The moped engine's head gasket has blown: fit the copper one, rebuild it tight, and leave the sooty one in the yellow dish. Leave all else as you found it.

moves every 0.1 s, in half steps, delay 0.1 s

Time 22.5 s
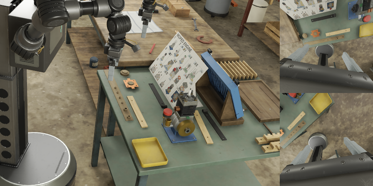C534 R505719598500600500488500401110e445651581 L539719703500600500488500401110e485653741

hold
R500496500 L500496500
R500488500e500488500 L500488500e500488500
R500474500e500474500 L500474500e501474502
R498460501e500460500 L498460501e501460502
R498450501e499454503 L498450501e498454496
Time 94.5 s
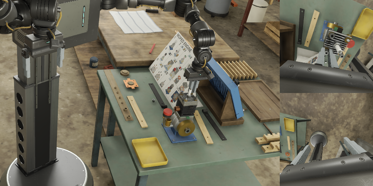C534 R449677522500600500429500430110e391609545 L604763646500600500412500453012e581672698

L500494500500372500500
L500492500500380500500
L498498501500422500500
L501502502500468500500
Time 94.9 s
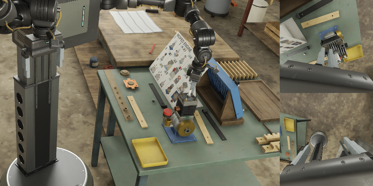C534 R448677522500600500429500430110e391610545 L604762646500600500478500402012e581672699

hold
hold
hold
L498488501500504500500
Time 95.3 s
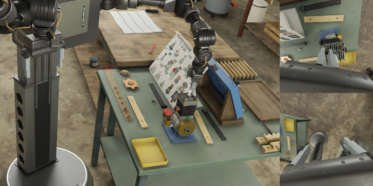C534 R449677522500600500429500430110e391610545 L604762646500600500492500400012e581673699

L498476501500512500500
L496454502500532500500e496458502
L491446509500552500500e494442510
L480466522500568500500e494452523
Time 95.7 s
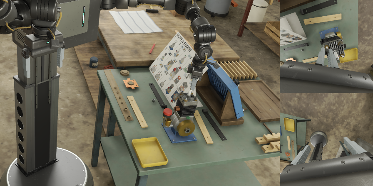C534 R449677522500600500429500430110e391610545 L604756647500600500478500402012e581670700

L464504539500580500500e497484542
L452546551500586500500e499514552
L446572561500586500500e500538558
L443588565501586502500
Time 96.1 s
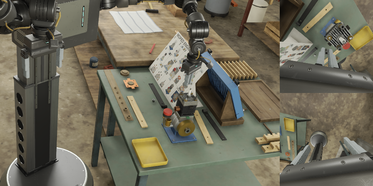C534 R448677522500600500429500430110e391610545 L596759655500600500430500429012e580665707

L442586563500586500500
L440586562500586500500
L440584562500586500500
Re502500499 L440586562500586500500e489560553
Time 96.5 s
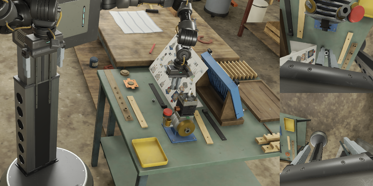C534 R449677522500600500429500430110e391610545 L585776667500600500402500480012e580674718

L440588564500588500500
L441588566498588501500
L443584565498586501500e482552540
L442584563500586500500
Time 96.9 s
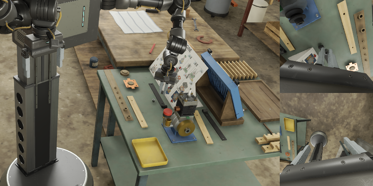C534 R449677522500600500429500430110e391610545 L573794680500600500408500540012e577685727

L441584561500586500500
L446584557500584500500e482550527
L454582550500578500500
L469572536500562500500
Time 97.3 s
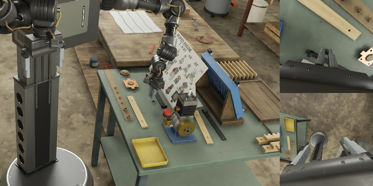C534 R448677522500600500429500430110e391610545 L562811692500600501445499584012e574695733

L481558521498542501500
L492536506498522501500e494524501
L496520502e493520504
hold
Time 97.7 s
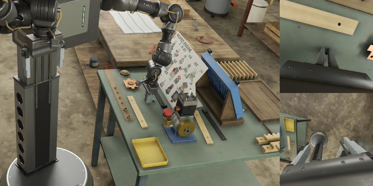C534 R449677522500600500429500430110e391610545 L558821696499600500469500595012e572703733

hold
hold
hold
L500502500500500500514
hold
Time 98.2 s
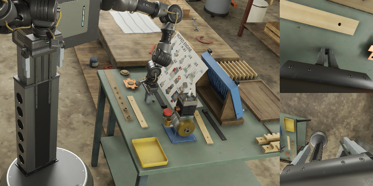C534 R449677522500600500429500430110e391610545 L558822696499600500469500595012e572704734

hold
hold
hold
hold
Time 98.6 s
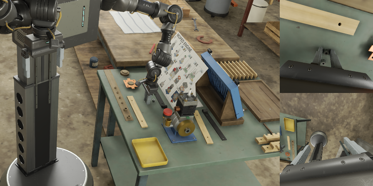C534 R449677522500600500429500430110e391610545 L558822696499600500469500595026e572704734

hold
L501484497
L503468496500506500500
L509442487500526500500
L515424477500550500500
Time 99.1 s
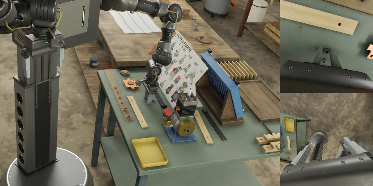C534 R449677522500600500429500430110e391610545 L558819696500600500470500595026e572702735

L523408461500576500500
L527408452500596500495
L534404447500610500500
L534406447500614500500e517448476
